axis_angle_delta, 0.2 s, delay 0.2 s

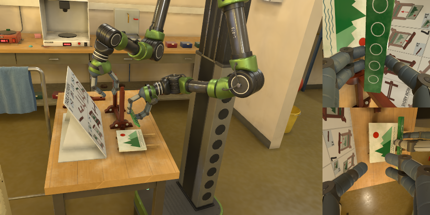R 448 52 248, -28 3 -96, -96 8 28, 26, tips 0 -22 146, 12 21 147, -12 21 146. L 339 61 135, 62 -2 -78, 78 -12 62, 24, tips 0 19 144, 12 -22 146, -12 -22 146. Base. Camera 704 1096 721, -39 -81 -45, -91 40 8

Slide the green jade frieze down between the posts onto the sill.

right position: -0.2 0.1 -0.6; rotation: 0.66 -0.73 -0.16 0.3; gripper: 2.6; thumb: 0.0 0.0 -0.1; index: 0.0 0.0 0.0; middle: 0.0 0.0 0.0
left position: 4.3 -1.8 2.9; rotation: -0.13 -0.99 0.03 19.2; gripper: 0.9; thumb: 0.0 -2.6 -1.3; index: 0.0 2.3 -0.9; middle: 0.0 2.3 -0.9
base: 0.0 0.0 0.0
